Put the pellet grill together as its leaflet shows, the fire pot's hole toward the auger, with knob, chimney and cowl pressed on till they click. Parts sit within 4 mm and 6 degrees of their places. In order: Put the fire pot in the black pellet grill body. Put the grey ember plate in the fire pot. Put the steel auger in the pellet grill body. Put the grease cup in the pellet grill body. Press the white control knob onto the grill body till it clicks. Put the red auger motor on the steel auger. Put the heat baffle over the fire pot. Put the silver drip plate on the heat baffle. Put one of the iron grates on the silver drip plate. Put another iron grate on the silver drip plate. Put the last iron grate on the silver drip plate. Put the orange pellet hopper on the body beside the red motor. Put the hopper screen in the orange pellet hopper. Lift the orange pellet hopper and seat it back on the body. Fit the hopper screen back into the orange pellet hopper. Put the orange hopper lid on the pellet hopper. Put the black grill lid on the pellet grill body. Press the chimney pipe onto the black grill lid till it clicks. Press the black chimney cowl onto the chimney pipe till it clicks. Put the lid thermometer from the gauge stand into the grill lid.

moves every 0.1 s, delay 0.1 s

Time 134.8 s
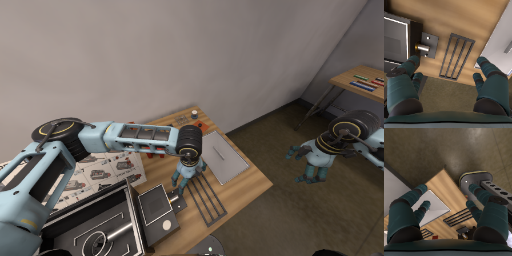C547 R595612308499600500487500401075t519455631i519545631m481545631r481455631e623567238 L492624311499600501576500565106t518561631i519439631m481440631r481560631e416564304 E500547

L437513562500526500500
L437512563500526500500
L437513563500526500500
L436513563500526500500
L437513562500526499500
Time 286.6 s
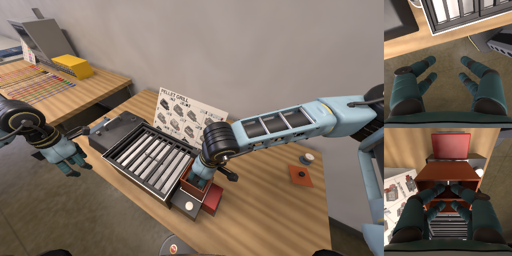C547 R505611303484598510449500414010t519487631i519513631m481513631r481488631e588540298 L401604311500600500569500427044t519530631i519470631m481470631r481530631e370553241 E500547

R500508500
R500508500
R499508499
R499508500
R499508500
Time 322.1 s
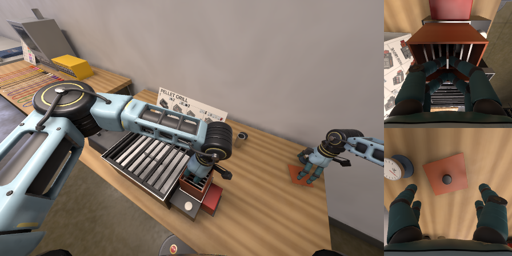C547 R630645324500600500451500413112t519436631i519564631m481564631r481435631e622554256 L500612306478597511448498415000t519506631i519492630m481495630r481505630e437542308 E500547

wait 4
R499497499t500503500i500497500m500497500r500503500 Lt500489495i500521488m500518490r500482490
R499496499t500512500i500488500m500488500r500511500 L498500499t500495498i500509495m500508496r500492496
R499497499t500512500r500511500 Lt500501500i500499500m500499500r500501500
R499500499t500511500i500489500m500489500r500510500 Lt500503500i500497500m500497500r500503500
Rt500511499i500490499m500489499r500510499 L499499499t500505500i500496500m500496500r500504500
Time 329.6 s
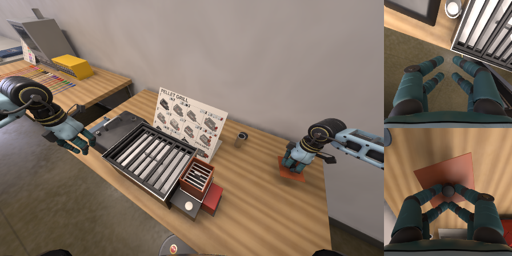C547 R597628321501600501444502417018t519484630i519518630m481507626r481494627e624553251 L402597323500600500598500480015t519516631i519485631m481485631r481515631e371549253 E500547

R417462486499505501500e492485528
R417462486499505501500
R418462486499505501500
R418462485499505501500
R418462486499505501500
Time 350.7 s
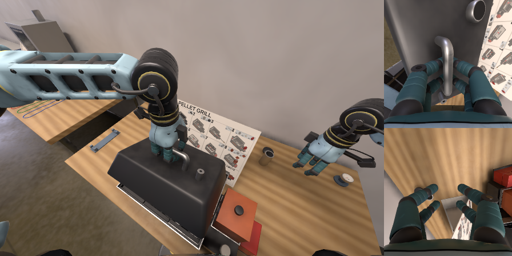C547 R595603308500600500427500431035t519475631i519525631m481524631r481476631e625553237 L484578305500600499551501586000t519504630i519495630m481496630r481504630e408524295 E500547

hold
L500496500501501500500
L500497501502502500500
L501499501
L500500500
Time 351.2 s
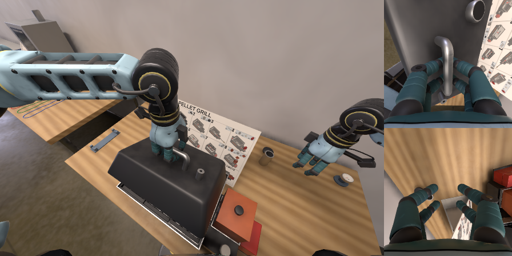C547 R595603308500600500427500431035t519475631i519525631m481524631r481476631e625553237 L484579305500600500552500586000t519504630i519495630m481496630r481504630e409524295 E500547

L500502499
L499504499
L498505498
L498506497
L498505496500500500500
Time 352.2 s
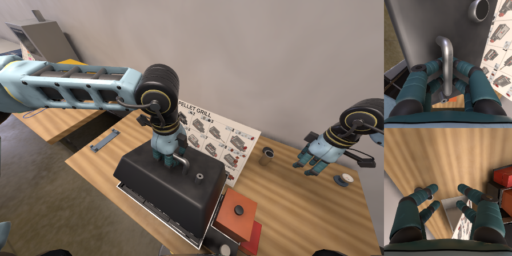C547 R595603308500600500427500431035t519475631i519525631m481524631r481476631e625553237 L484584304499600501552500585000t519503630i519495630m481495630r481504630e408526296 E500547

L490512483
L490513482
L490513483
L491512485
L492510487
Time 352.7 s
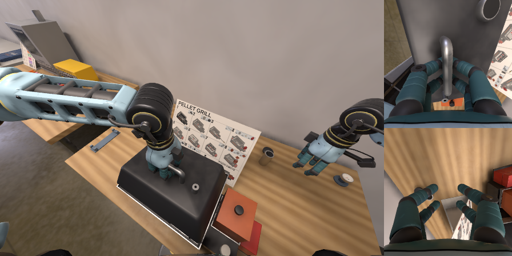C547 R595603308500600500427500431035t519475631i519525631m481524631r481476631e625553237 L480591298500600501552499585000t519503630i519495630m481495630r481504630e404529295 E500547

L494508489
L495506490
L496504492
L496504494
L497504495
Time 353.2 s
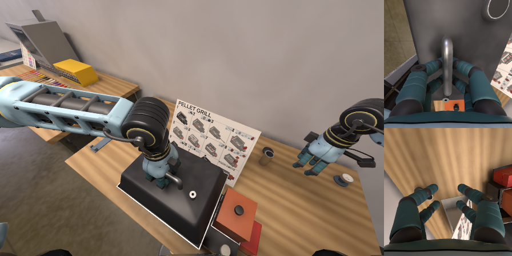C547 R595603308500600500427500431035t519475631i519525631m481524631r481476631e625553237 L478595295499600501552499585000t519503630i519495630m481495630r481504630e403530294 E500547

hold
hold
L499500498
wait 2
L499496498
L499492499
L500489501
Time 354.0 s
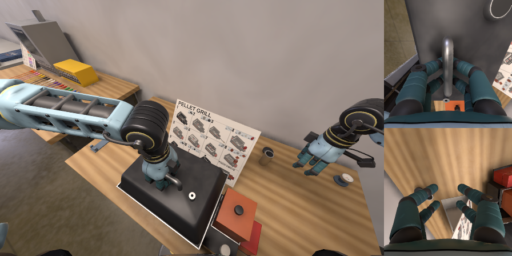C547 R595604308500600500427500431035t519475631i519525631m481524631r481476631e625553238 L478595295499600501552500585000t519504630i519495630m481495630r481504630e403530294 E500547

L503486505
L505483509
L507480513
L509478516
L510477518
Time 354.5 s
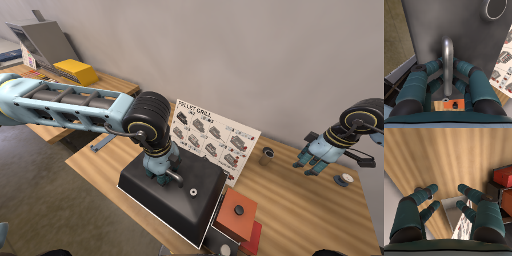C547 R595603308500600500427500431035t519475631i519525631m481524631r481476631e625553238 L480591298499600501552500585000t519503630i519495630m481495630r481504630e404529295 E500547

L511478519
L510479518
L508477514
L505474509e507489499
L502474503e504489497
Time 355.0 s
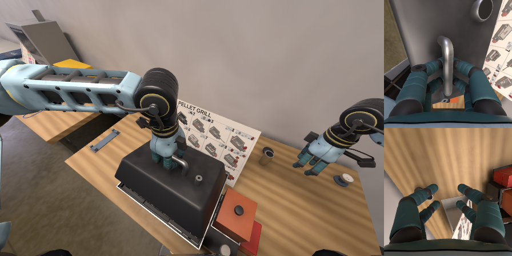C547 R595603308500600500427500431035t519475631i519525631m481524631r481476631e625553237 L484585304499600500552500585000t519504630i519495630m481496630r481504630e408527296 E500547

L499477498e501490496
L498483496e500494497
Le500496498
hold
hold
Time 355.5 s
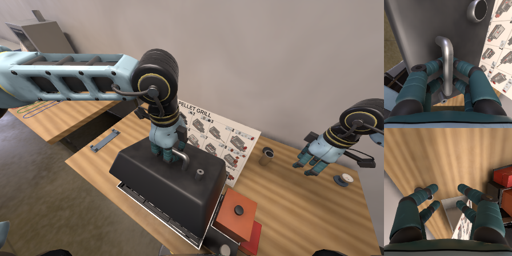C547 R595604308500600500427500431035t519475631i519525631m481524631r481476631e625553237 L484578305499600501552500585000t519503630i519495630m481496630r481504630e408524295 E500547

hold
L499498498
L499500497
L499502497
L499503498
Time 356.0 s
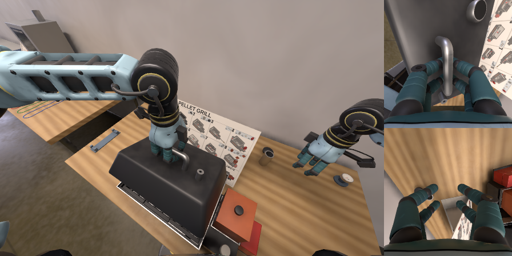C547 R595604308500600500427500431035t519475631i519525631m481524631r481476631e625553237 L484579305499600501552500585000t519503630i519495630m481496630r481504630e408525295 E500547

L499504498
L499505498
L499505498
L498505497
L498505497
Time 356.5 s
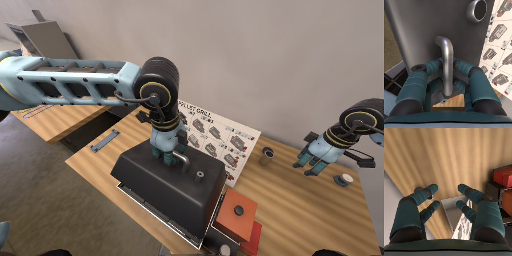C547 R595604308500600500427500431035t519475631i519525631m481524631r481476631e625553237 L484582305499600501552500585000t519503630i519495630m481496630r481504630e408526296 E500547

L497504496
L497504494
L496505493
L494507490
L493509489
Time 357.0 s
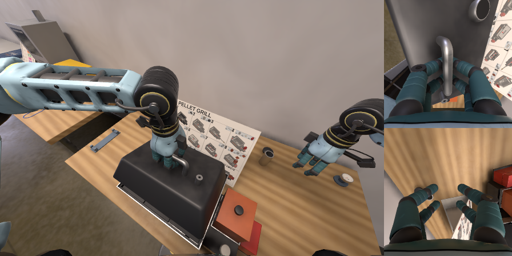C547 R595604308500600500427500431035t519475631i519525631m481524631r481476631e625553237 L483585303499600501552500585000t519503630i519495630m481495630r481504630e407527296 E500547

L492510486
L491511485
L491511485
L492510486
L493509488
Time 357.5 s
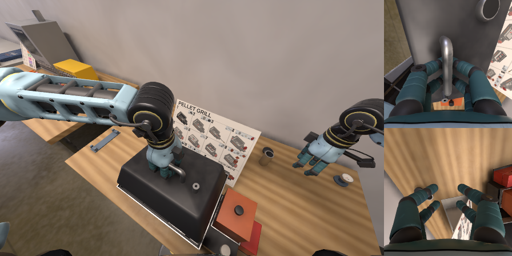C547 R595604308500600500427500431035t519475631i519525631m481524631r481476631e625553237 L481590299500600501552499585000t519503630i519495630m481495630r481504630e405529295 E500547

L494507489
L495506490
L496505492e500501499
L496505493e500501499
L497504495
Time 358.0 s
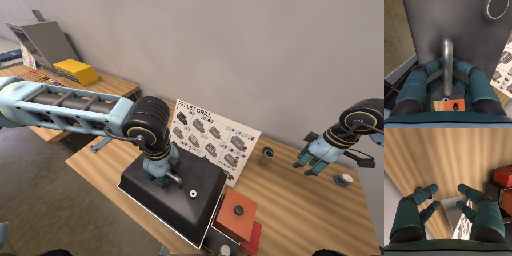C547 R595604308500600500427500431035t519475631i519525631m481524631r481476631e625553237 L479595295499600501552500585000t519503630i519495630m481495630r481504630e403530295 E500547

L498502497
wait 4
L499497499
hold
hold
hold
L499497499
hold
Lt500476483r500464469
Li500536469m500536469r500465469
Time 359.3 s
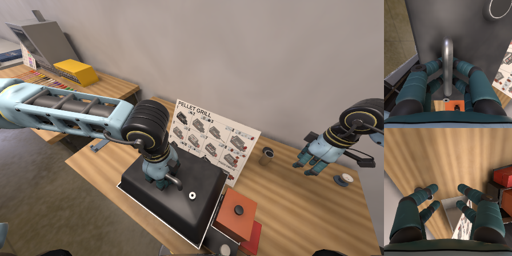C547 R595604308500600500427500431035t519475631i519525631m481524631r481476631e625553238 L478595295499600501552500585000t519503629i519495630m481495630r481504630e403530295 E500547

Lt500477483m500535469
Li500535469m500534469r500466469
Lt500479483i500534469r500467469
Lm500533469r500468469
Lt500480484i500533470m500532470
R499500500t500491500i500509500m500510500r500490500 L499499499t500490492i500519485m500519485r500481485
R499501501 Lt500503499i500498499m500498499r500502499
R499506507m500508500r500492500 Lt500512502i500487502m500487502r500513502
R499513516 Lt500521503i500478503m500478503r500522503
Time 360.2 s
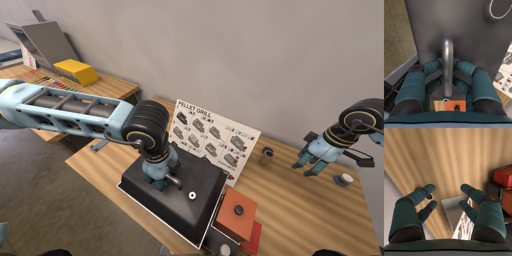C547 R595604309500600500427500431050t519466631i519533631m481533631r481467631e625553238 L478595295499600501552500585000t519508627i519492629m481492628r481508628e403530295 E500547

R499523529 Lt500518503i500481503m500481503r500519503
R499534543500499500500 L499501499t500510501i500489501m500489501r500511501
R499542554 L499497498t500502501i500497500m500497500
R498547560 L499487498r500500501
R498547560 L497474499t499499501i500501500m500501500r500499500
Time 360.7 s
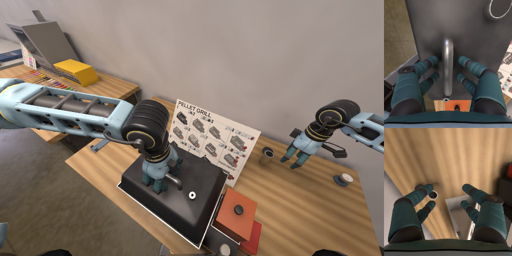C547 R595617325500600499428499431052t519466631i519534631m481534631r481466631e623551254 L478594295499600501552500585034t519525631i519475631m481475631r481525631e403530294 E500547

R498542553 L493461500t499498500i500502500m500502500r500498500
R498533542502499499500 L484456503
R498522529 L471461508
R499512517 L455474513i500501500m500501500r500499500
R499505508 L440490519t500499500i500501500r500499500
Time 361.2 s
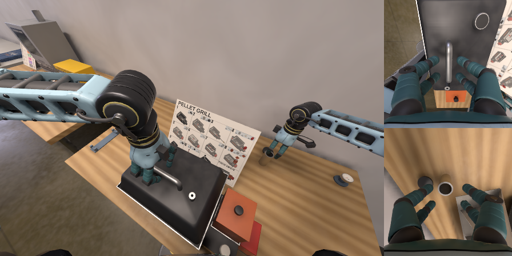C547 R595629340500600499429499430052t519466631i519534631m481534631r481466631e617553270 L472581297500600501552499585030t518523631i519477631m481477631r481524631e395528288 E500547

R499502503 L428504524m500501500r500499500
R499500501501500500500 L421513526r500499500
Re499498503 L417518524t500499500i500501500m500501500r500499500
L416520517
L417522507
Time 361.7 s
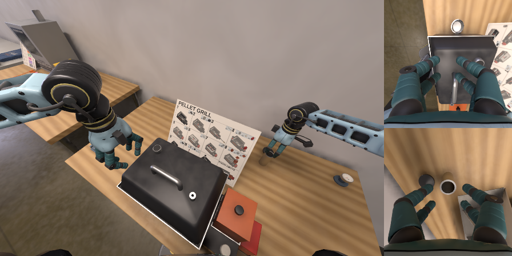C547 R595630341500600500429500430052t519466631i519534631m481534631r481466631e617553271 L447583306501600501552499585028t518522631i519478631m481478631r481522631e381537274 E500547

L419523494
L420524482
L422524471
L427523466499500501500e496532421
L436521467e502528431
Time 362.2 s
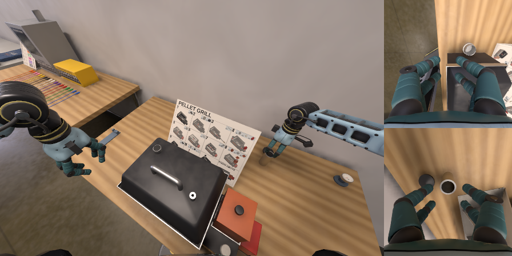C547 R596630341500600500429500430052t519466631i519534631m481534631r481466631e617552271 L415593303501600501552499585027t518522631i519478631m481478631r481522631e370552241 E500547

L450517473e505523446
L466512481
L480507488
hold
hold
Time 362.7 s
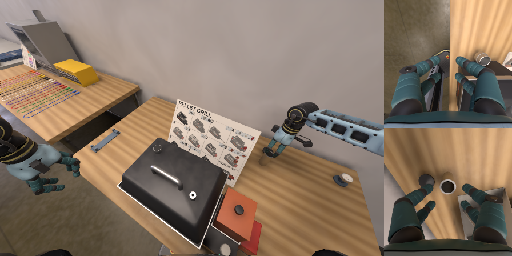C547 R596630342500600500429500430052t519466631i519534631m481534631r481466631e617553271 L401597296501600500552499585027t518522631i519478631m481478631r481522631e371559227 E500547

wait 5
L500500499
L501500499
hold
hold
hold
R500502499t500504500i500496500m500496500r500504500
R500505499t500505500i500495500m500495500r500505500
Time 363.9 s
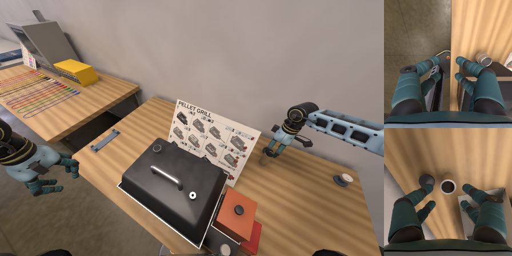C547 R596630342500600500429500430052t519466631i519534631m481534631r481466631e617553271 L401598296500600500552500585027t518522631i519478631m481478631r481522631e371559227 E500547

R500513499t500505500i500495500m500495500r500505500
R500520499i500496499m500496499r500504499
R500527499t500510498i500485496m500484496r500516496
R500530499t500504499i500493499m500493499r500507499
R500529499t500499501i500502501m500502501r500498501
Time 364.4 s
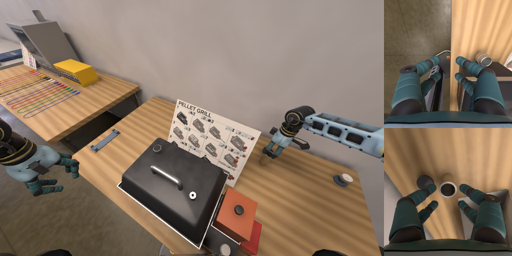C547 R595636342500600500429500430031t519476630i519523629m481522630r481478630e616555273 L401598296500600500552500585027t518522631i519478631m481478631r481522631e371559227 E500547

R500526499t500496501i500506502
R500519498 L500500499
R500512498
hold
R500502499i500501500
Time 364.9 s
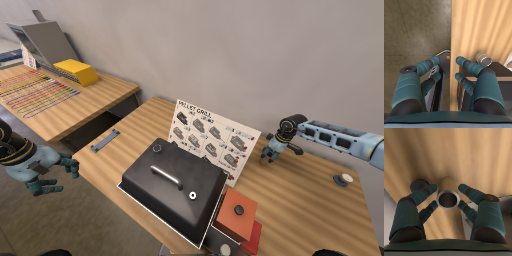C547 R595645341500600500429500430038t519473631i519527631m481527631r481473631e615557275 L401598296500600500552500585027t518522631i519478631m481478631r481522631e371559227 E500547

hold
hold
hold
Rt500504500i500495500m500495500r500505500
hold
Rt500504500i500495500m500495500r500505500
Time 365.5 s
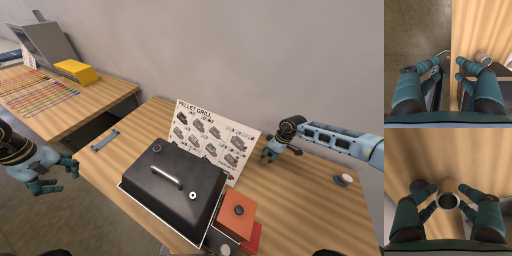C547 R595645341500600500429500430033t519475631i519524631m481524631r481476631e614557275 L401598296500600500552500585027t518522631i519478631m481478631r481522631e371559227 E500547

Rt500504500i500495500m500495500r500505500
Rt500504500i500495500m500495500r500505500
Rt500504500i500495500m500495500r500505500
Rt500504500i500499500m500499500r500500499
Rt500505499i500491497m500491497r500510497
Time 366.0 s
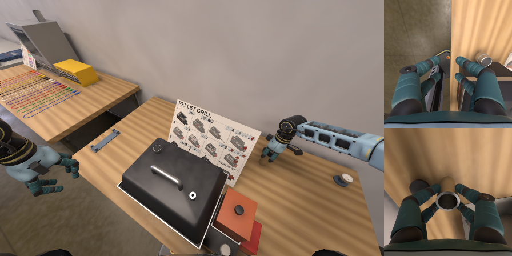C547 R596645342500600500429500430025t519480631i519520632m481520632r481479632e615557275 L401598296500600500552500585027t518522631i519478631m481478631r481522631e371559227 E500547

Rt500515494i500476489m500475489r500525489
Rt500518492i500470485m500470485r500531486
Ri500472486m500473486r500528486
R500497499t499516493i500473487r500527487
R500491499
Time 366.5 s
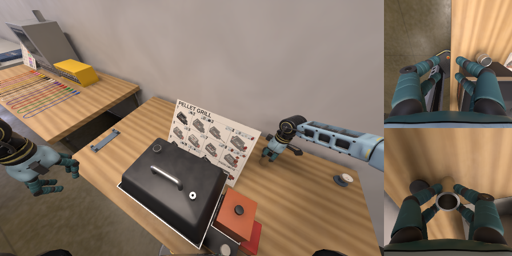C547 R595645341500600500429500430019t520483630i519517630m481517630r481482630e614557275 L401598296500600500552500585027t518522631i519478631m481478631r481522631e371559227 E500547

R500481499m500474487
R500466499
R500449499
R500434499t498518492i500470484m500470484r500530484
R500422499t498520490i500467481m500467481r500534481e506478488
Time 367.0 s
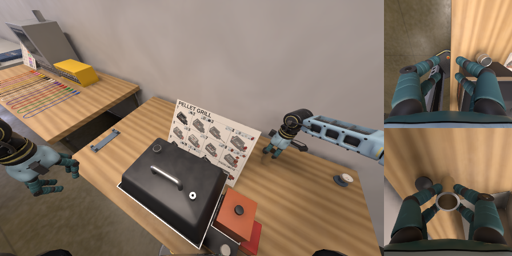C547 R595632342500600500429500430018t520483630i519517630m481517630r481483630e617554271 L401598296500600500552500585027t518522631i519478631m481478631r481522631e371559227 E500547

R500417499t499523489i500464478m500464478r500536478e505477489
R500414499e502476494
R500420499
R500429499t498522489
R500445498
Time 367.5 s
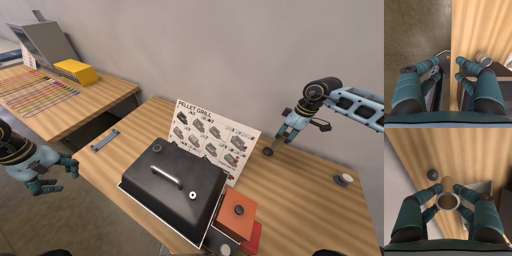C547 R596602342500600501429501430017t520483629i519517630m481516630r481483630e618545268 L401597296500600500552500585027t518522631i519478631m481478631r481522631e371559227 E500547

R500463499
R500478499
hold
hold
hold
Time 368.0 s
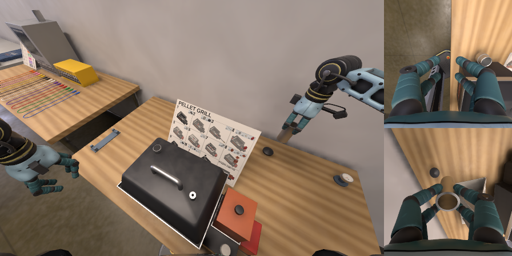C547 R596592342500600500429500430018t520483629i519517630m481516630r481483630e618543268 L401597296500600500552500585027t518522631i519478631m481478631r481522631e371559227 E500547

hold
hold
B501499505
B503498518
B505496536
B507495552
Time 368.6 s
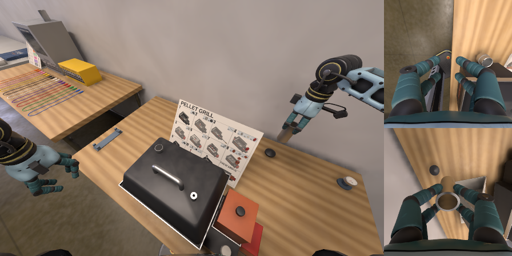C547 R596592342500600500429500430018t520483629i519517630m481516630r481483630e617543269 L401597296500600500552500585027t518522631i519478631m481478631r481522631e371559227 E500547

B509494562
B510494563
B508494556
B506495541
B503497522
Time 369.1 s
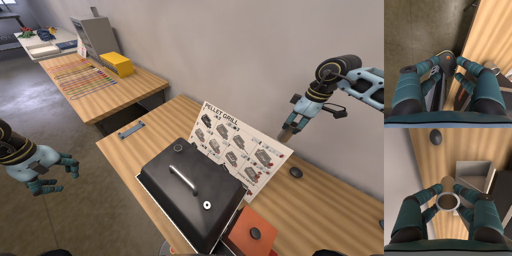C547 R596592342500600500429500430018t520483629i519517630m481516630r481483630e618543266 L401597296500600500552500585027t518522631i519478631m481478631r481522631e371559228 E500547

hold
hold
hold
hold
Ri501464478m501465478r501536478
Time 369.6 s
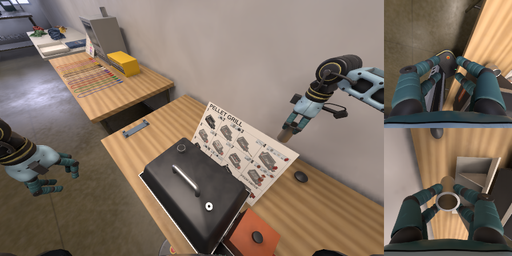C547 R596592342500600500429500430018t520483629i519517630m481516630r481483630e618543269 L401597296500600500552500585027t518522631i519478631m481478631r481522631e371559227 E500547

Ri501464478m501465478r501536478
Ri501464478m501465478r501536478
Ri501464478m501465478r501536478
Ri501464478m501465478r501536478
Ri501464478m501464478r501536478
Ri501464478m501464478r501536478
Ri502464478m502465478r502536478
Ri502464478m502465478r502536478
Ri502464478m502464478r502536478
R500497499i502464478m502464478r502536478
R500494499i502464478m502464478r502536478
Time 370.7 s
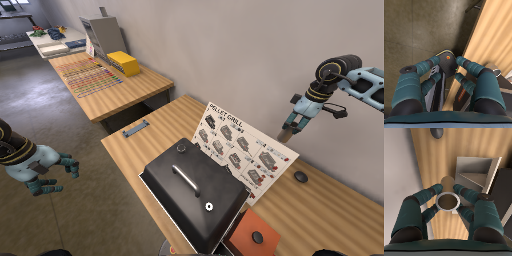C547 R596592342500600500429500430018t520483629i519517630m481516630r481483630e618543269 L401597296500600500552500585027t518522631i519478631m481478631r481522631e371559227 E500547

R500484499i502464478m502464478r502536478
R499471499i502464478m502464478r502536478
R494458497i502464478m502464478r502536478
R485449496i502464478m502464478r502536478
R470453493i502464478m502464478r502536478
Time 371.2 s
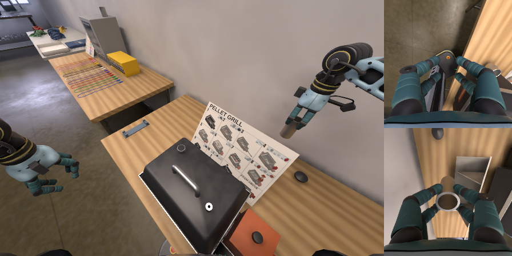C547 R594582341500600500428500430018t520483629i519517630m481516630r481483630e617541269 L401597296500600500552500585027t518522631i519478631m481478631r481522631e371559227 E500547

R454462490i502464478m502464477r502536478
R438475487i502464478m502464477r502536478
R426485484i502464478m502464478r502536478e485486518
R418492482i502464478m502465478r502536478e481484521
R415495481i502464478m502464477r502536478
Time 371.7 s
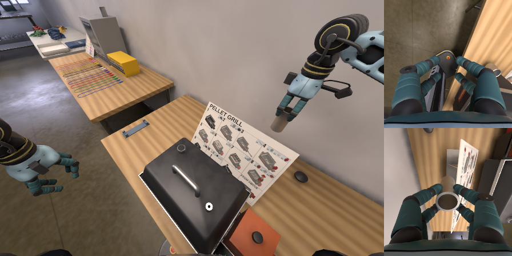C547 R572571338501600500429501430018t520483629i519517630m481516630r481483630e612535275 L401597296500600500552500585027t518522631i519478631m481478631r481522631e371559227 E500547

R414497481i502464478m502464477r502536478
R413497481i502464478m502464477r502536478
R413497481t498522489i502464478m502464477r502536478
R413497481i502464478m502464477r502536478
R413498481i502464478m502464477r502536478
